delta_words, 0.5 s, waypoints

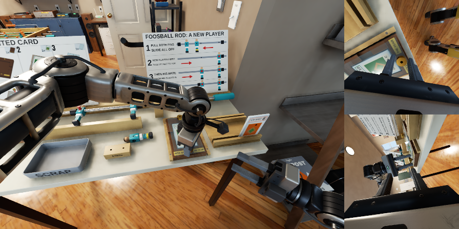R 197 380 207, -82 4 58, 1 100 -7, 50. L 62 423 284, 0 100 0, -49 0 -87, 34. Base. Head 7 42. Camera 462, 0 67 74, 100 0 0

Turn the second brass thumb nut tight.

R right 0 L ccw 63
